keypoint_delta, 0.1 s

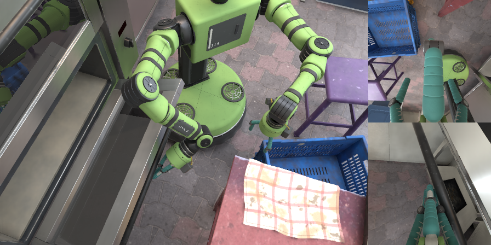R -100 1010 275, -74 49 -47, -59 -80 9, 2. L 308 981 415, 0 100 0, -90 0 -44, 102. Camera 1639, 1 90 44, 100 -1 0

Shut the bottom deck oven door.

R499486501497496500502503499 L500491501500499500500499500
